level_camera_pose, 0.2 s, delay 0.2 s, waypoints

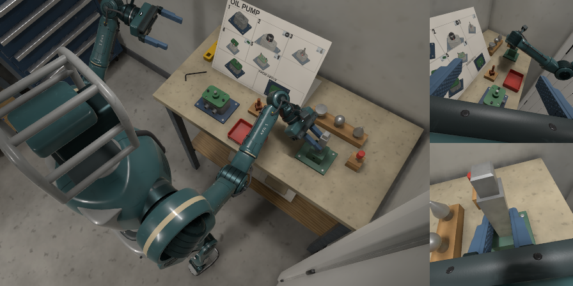R 261 994 449, 67 51 -53, -62 -1 -79, 25. L -215 770 764, 90 27 -35, -35 -4 -94, 110. Base. Camera 1100, -9 90 42, 100 9 0
R565749362567551447438499421025 L446692441590527465465496406110 B500500500

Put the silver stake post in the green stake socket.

R565749362567551446438498421058
